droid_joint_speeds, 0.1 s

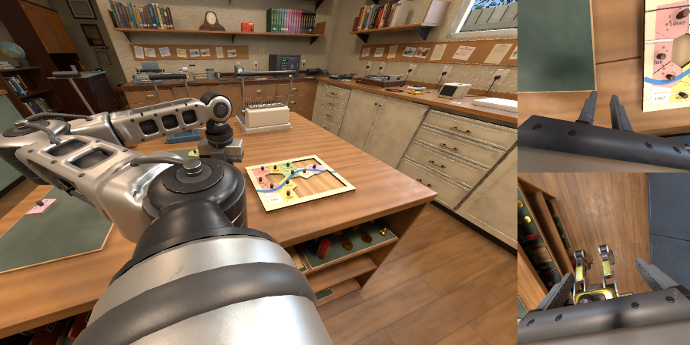R joints 152 40 -108 107 -40 100 -116, 305 -153 331, 0 0 -100, 0 -100 0, 110. L joints 89 142 -82 128 95 -95 -125, 100 507 93, 0 0 -100, 93 -36 0, 24. Torso joints 293. Base. Head 72 35. Camera 67 84 404, 25 78 -57, 95 -31 0

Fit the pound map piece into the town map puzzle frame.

[0.03, -0.03, 0.02, -0.10, 0.04, 0.08, -0.03, 0.00, 0.07, 0.21, -0.05, -0.68, -0.13, -0.09, -0.19, 0.78, -0.031, 0.000, 0.000, 0.00, 0.00, 0.00]
